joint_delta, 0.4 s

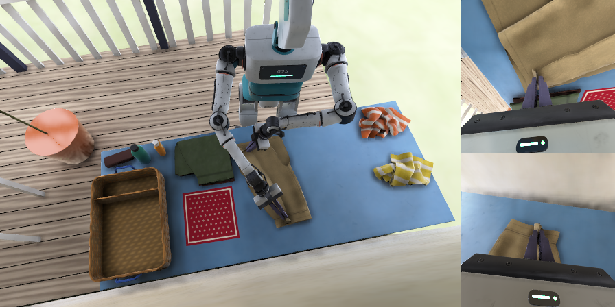R joints 72 13 -85 47 -85 29 1, 740 5 41, 56 56 -61, 47 -82 -32, 5. L joints 92 3 -105 95 86 -53 13, 388 -148 43, 6 -38 -92, 99 15 0, 5. Torso joints 327. Base. Camera 914 -218 1296, -37 -2 -93, 1 100 -3

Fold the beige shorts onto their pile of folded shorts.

R501492497497496497507495 L511499497506520461498495 B500500500
